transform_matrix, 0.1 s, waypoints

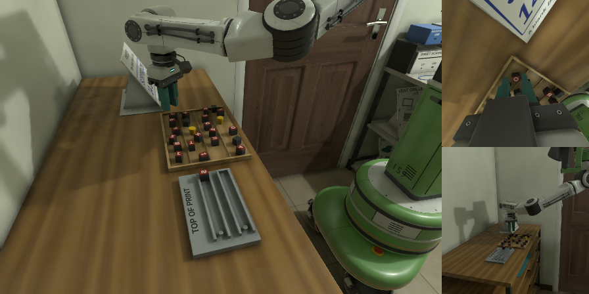R 887 -85 61, 0 0 -100, -66 -75 0, 26. Base. Camera 863 634 412, -15 -79 -59, -98 18 0
matrix: 0.750 -0.661 -0.001 0.887 -0.661 -0.750 0.001 -0.085 -0.001 0.000 -1.000 0.061; gripper: 0.026
base: 0.000 0.000 0.000

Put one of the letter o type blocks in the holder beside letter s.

matrix: 0.723 -0.691 -0.002 0.887 -0.691 -0.723 0.001 -0.084 -0.002 0.001 -1.000 0.033
base: 0.001 0.001 0.000
